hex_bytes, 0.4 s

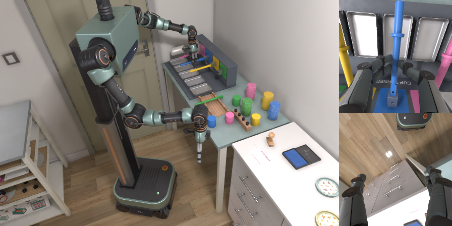R 58 987 819, 0 100 0, 22 0 98, 126, tips 0 -75 146, 12 74 147, -12 74 147. L 77 1008 1717, -1 100 -2, -35 1 94, 9, tips 0 13 145, 12 -13 147, -12 -13 146. Base. Camera 1976, -7 66 74, 99 10 0

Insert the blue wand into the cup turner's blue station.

7FC7FE80380080080000080080080080080080080080080067B7F780E7FB7F87FFFFF800800800800800800800800800800800800
